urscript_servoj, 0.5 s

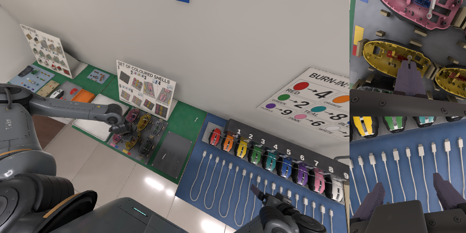R joints -16 -8 28 139 38 -106 -64, 296 -403 147, 34 0 -94, 0 -100 0, 94. L joints 81 72 -124 125 -54 -25 55, 274 342 46, 0 0 -100, 99 16 0, 2. Torso joints 504. Base. Head 25 66. Camera 214 25 794, 37 17 -91, 42 -91 0
servoj([-0.2800, -0.1427, 0.4822, 2.4178, 0.6688, -1.8562, -1.1251]) # right
rq_move(0) # right
servoj([1.4056, 1.2482, -2.1561, 2.1733, -0.9501, -0.4365, 0.9625]) # left
rq_move(249) # left
set_torso([0.504])
set_base([0.000, 0.000, 0.0000])
set_head([0.4356, 1.1504])

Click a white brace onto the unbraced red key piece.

servoj([-0.2790, -0.1413, 0.4841, 2.4179, 0.6688, -1.8583, -1.1260]) # right
servoj([1.3820, 1.2329, -2.1598, 2.1513, -0.9215, -0.4433, 0.9496]) # left
rq_move(255) # left
set_base([0.000, 0.000, 0.0001])
set_head([0.4336, 1.1506])
